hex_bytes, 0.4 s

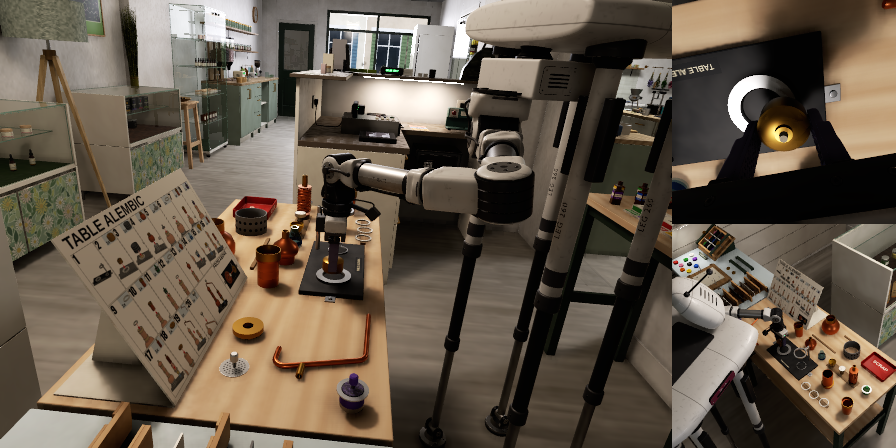R 21 443 932, -1 100 0, -2 0 -100, 49. Base. Camera 511, 2 35 94, 100 -6 0

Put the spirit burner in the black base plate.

80F7478AE7F080287F9BB800800800
